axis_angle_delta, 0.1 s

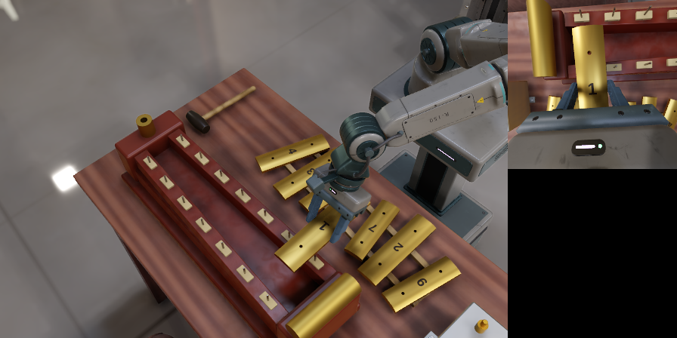R 606 129 1048, 39 2 -92, 3 -100 0, 55. Camera 1001 479 1970, -34 -49 -81, -76 64 -7

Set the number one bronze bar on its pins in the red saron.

position: 5.3 1.1 -0.1; rotation: -0.28 -0.53 -0.80 1.0; gripper: 4.5
